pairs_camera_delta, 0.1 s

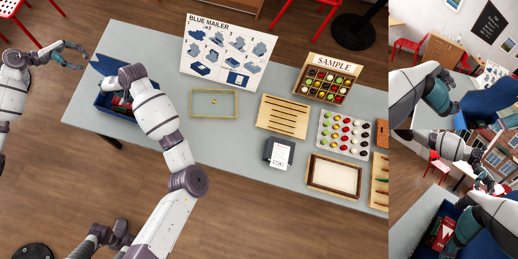R -346 -150 1086, -2 30 95, -94 -32 8, 119, tips 22 -14 152, 30 130 153, 6 130 154. L -520 -318 1094, 83 36 43, -25 92 -29, 42, tips 21 -27 153, 30 -89 154, 6 -89 154. Base. Camera 1936, 2 -29 -96

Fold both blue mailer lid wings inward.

R: position x=+0 y=+0 z=-6 rotation rx=+0.2 ry=+0.2 rz=+0.7 grip=-1 thumb thumb_x=+0 thumb_y=+4 thumb_z=+1 index index_x=+0 index_y=-2 index_z=+1 middle middle_x=+0 middle_y=-2 middle_z=+0 | L: position x=+0 y=+0 z=+0 grip=-1 thumb thumb_x=+0 thumb_y=+0 thumb_z=+0 index index_x=+0 index_y=+0 index_z=+0 middle middle_x=+0 middle_y=-1 middle_z=+0 | base forward=+0 left=+0 turn_left=+0.0
